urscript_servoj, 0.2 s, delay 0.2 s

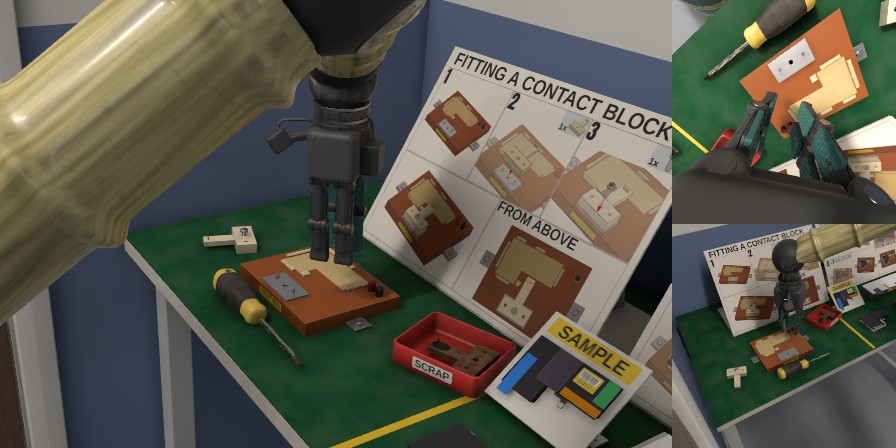R joints 139 30 38 98 -50 -68 -71, 761 -195 91, 0 -1 -100, 93 37 0, 30. Torso joints 407. Base. Camera 48 -749 529, 72 56 -42, 63 -78 4
servoj([2.4194, 0.5244, 0.6611, 1.7104, -0.8718, -1.1899, -1.2470])
rq_move(188)
set_torso([0.407])
set_base([0.000, 0.000, 0.0000])

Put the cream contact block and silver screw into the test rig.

servoj([2.3312, 0.3756, 0.7953, 1.6509, -0.8559, -1.1888, -1.3962])
set_torso([0.408])
set_base([0.000, 0.000, 0.0005])
